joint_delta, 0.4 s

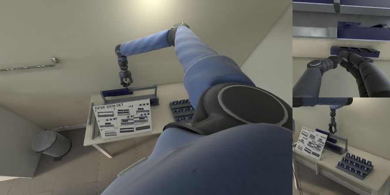R joints 81 46 -106 79 -66 -3 66, 833 -426 146, 2 0 -100, 53 85 1, 0, tips 0 -8 174, 15 5 177, -15 6 177. Torso joints 886. Base. Head -41 52. Camera 115 -58 954, 46 -40 -79, -65 -76 0

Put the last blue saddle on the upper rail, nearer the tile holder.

R469478485456536508485501t500500500i500500500m500500500 B500500500 E501500
